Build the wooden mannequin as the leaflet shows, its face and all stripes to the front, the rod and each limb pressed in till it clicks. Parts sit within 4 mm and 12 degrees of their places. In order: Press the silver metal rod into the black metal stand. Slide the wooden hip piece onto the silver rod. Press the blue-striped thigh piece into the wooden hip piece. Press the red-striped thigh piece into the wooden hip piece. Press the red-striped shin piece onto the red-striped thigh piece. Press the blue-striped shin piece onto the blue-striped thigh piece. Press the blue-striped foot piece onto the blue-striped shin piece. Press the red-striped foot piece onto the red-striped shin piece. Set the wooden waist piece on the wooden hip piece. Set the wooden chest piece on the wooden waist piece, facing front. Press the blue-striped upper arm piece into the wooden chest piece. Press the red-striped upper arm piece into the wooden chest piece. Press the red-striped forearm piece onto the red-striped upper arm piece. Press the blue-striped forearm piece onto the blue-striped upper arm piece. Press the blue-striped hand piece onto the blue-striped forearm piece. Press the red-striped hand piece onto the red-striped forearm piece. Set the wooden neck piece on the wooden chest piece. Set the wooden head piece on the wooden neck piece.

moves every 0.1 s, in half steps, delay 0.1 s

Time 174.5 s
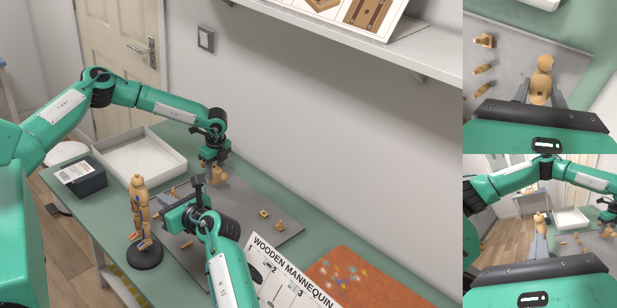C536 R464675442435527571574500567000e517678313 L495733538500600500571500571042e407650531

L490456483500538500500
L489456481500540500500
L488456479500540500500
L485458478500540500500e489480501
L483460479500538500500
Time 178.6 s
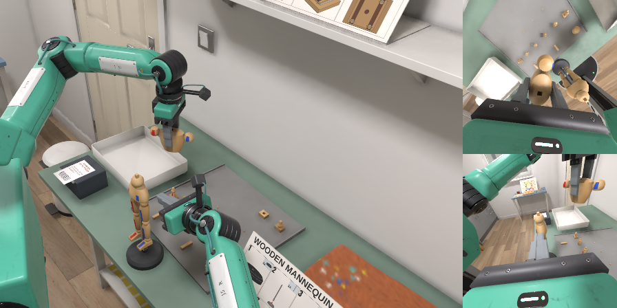C536 R464675443435527571574500567000e517678313 L465667492501600501473501404042e383629533

L479474466501540502500
L478478464501538502500
L476482463500538500500
L476488463500538500500
L476496463500536500500
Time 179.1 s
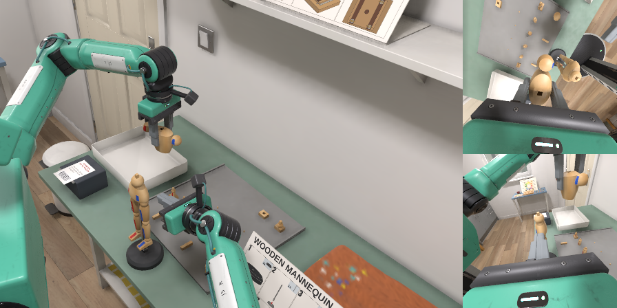C536 R464675442435527571574500567000e517678313 L460662483501600502441502419042e384627532

L478504464499524503500e503492496
L481508469499512503500e503494496
L489504481500504500500
L494500492
hold
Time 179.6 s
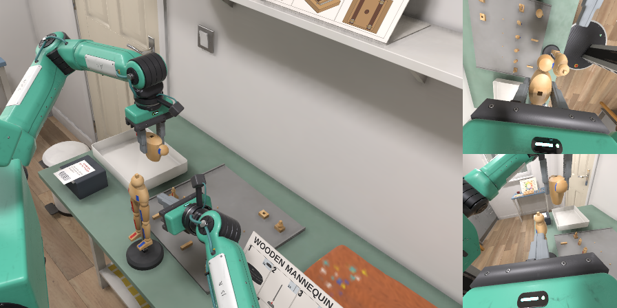C536 R464675442435527571574500567000e517678313 L455663476500600501426501432042e384626531

hold
hold
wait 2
L488500479
L477504460500502500500
L468506446
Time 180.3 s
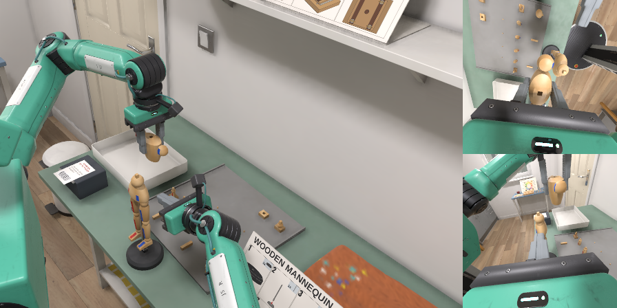C536 R464675443435527571574500567000e517678313 L455663475501600501427501432042e384626531

L466506443
L470504450
L478502464
L486502480
hold
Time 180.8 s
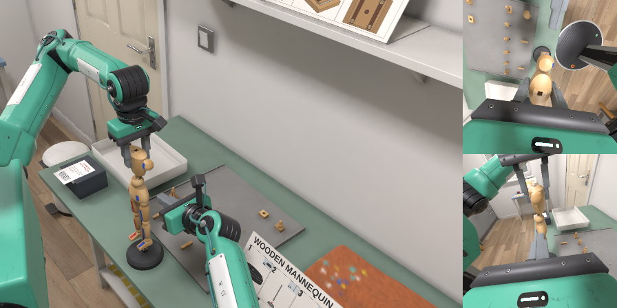C536 R464675442435527571574500567000e517678313 L447665462501600501426502433042e386624530

hold
hold
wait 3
L499500498
L499504498500502500500
L498506496
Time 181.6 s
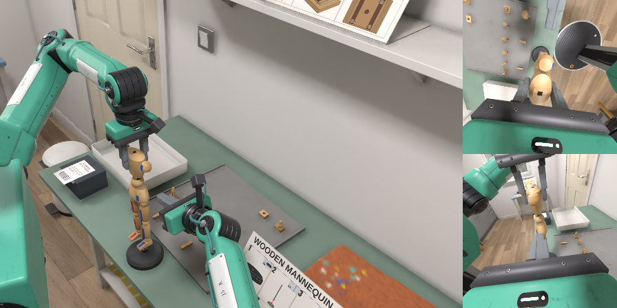C536 R464675442435527571574500567000e517678313 L447665462501600501426501433042e386624530

L498504496
L498504496
L499504498
L499502498
hold
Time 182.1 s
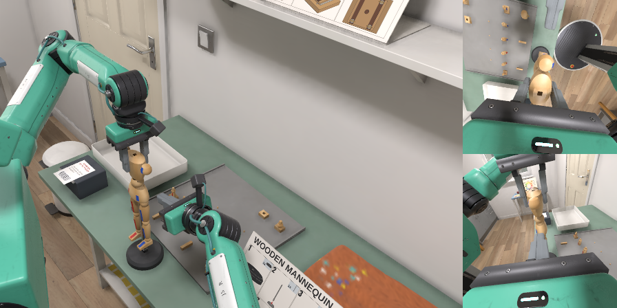C536 R464675442435527571574500567000e517678313 L447667462500600501425501433042e386625530

hold
L498504496e500496500
L498510496
hold
L497502499500500500517
hold
